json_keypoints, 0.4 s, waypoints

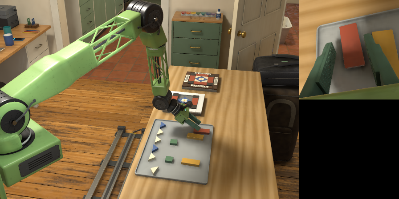R 960 -144 862, 46 -65 -60, -81 -58 0, 46. Base. Camera -309 -1047 1886, 62 61 -49, 70 -71 -1
{"arm": {"points": [903.7, -66.2, 934.8, 986.2, -124.7, 862.3, 932.8, -162.8, 862.1]}, "base": [0.0, 0.0, 0.000]}

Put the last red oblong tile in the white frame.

{"arm": {"points": [903.7, -66.2, 912.9, 986.1, -124.7, 840.4, 932.7, -162.8, 840.2]}, "base": [0.1, 0.0, 0.000]}
